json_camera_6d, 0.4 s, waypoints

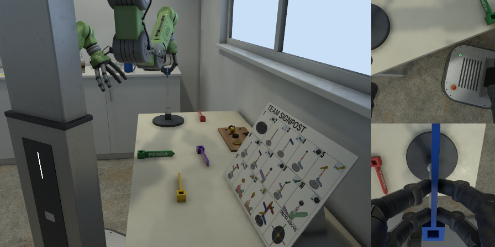R -88 -258 1444, -3 88 47, -100 2 -9, 0, tips 19 -6 145, 18 9 145, -18 8 145, -18 -7 145. L -321 -183 1323, 50 85 18, -27 36 -89, 126, tips 18 74 147, 18 -74 147, -18 -74 147, -18 74 147. Base. Camera 538, 0 -94 -34
{"right": {"position": [-0.088, -0.258, 1.444], "rotation": [0.093, 0.475, -0.875, -0.995, 0.020, -0.095], "gripper": 0.000, "thumb": [0.019, -0.006, 0.145], "index": [0.018, 0.009, 0.145], "middle": [-0.018, 0.008, 0.145], "ring": [-0.018, -0.007, 0.145]}, "left": {"position": [-0.321, -0.183, 1.323], "rotation": [0.822, -0.396, -0.409, -0.274, 0.355, -0.894], "gripper": 0.126, "thumb": [0.018, 0.074, 0.147], "index": [0.018, -0.074, 0.147], "middle": [-0.018, -0.074, 0.147], "ring": [-0.018, 0.074, 0.147]}, "base": [0.000, 0.000, 0.000]}

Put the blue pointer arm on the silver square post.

{"right": {"position": [-0.089, -0.144, 1.486], "rotation": [0.092, 0.475, -0.875, -0.995, 0.020, -0.094], "gripper": 0.000, "thumb": [0.019, 0.019, 0.129], "index": [0.018, -0.030, 0.117], "middle": [-0.018, -0.029, 0.119], "ring": [-0.018, 0.028, 0.121]}, "left": {"position": [-0.321, -0.183, 1.322], "rotation": [0.822, -0.396, -0.409, -0.274, 0.356, -0.894], "gripper": 0.126, "thumb": [0.018, 0.074, 0.147], "index": [0.018, -0.074, 0.147], "middle": [-0.018, -0.074, 0.147], "ring": [-0.018, 0.074, 0.147]}, "base": [0.000, 0.000, 0.000]}
